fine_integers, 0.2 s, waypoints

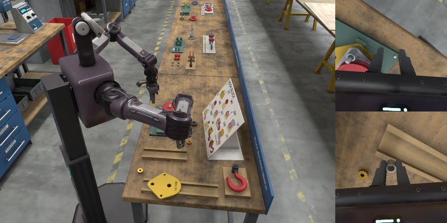R 377 -286 924, 0 0 -100, -99 12 0, 18. L 462 149 939, 0 0 -100, 23 97 0, 30. Base. Camera -241 -1112 1920, 44 67 -60, 83 -55 -1
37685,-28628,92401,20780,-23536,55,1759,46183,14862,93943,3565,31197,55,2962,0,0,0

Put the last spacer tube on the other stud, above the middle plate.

43411,-20114,93742,23013,-21380,42,763,46186,14823,93990,3570,31161,51,2962,-17,-25,5
